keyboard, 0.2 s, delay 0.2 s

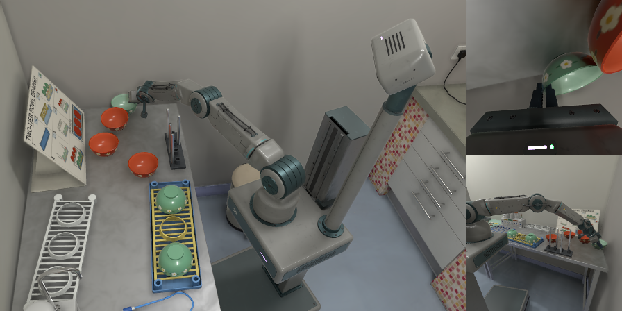R -311 1196 1429, -38 74 56, -92 -21 -34, 6. Base. Camera 2047, 8 72 69, 99 -11 0

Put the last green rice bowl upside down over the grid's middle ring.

> d9 r1 w2 q1
